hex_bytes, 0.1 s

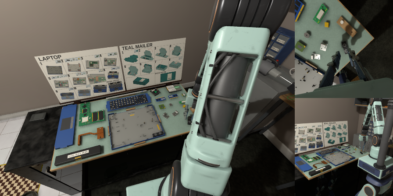R 241 618 445, 0 100 0, 95 0 -30, 30. Base. Camera 686, 0 72 69, 100 0 0

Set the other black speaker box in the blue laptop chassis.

82282780D800800800C82800800800
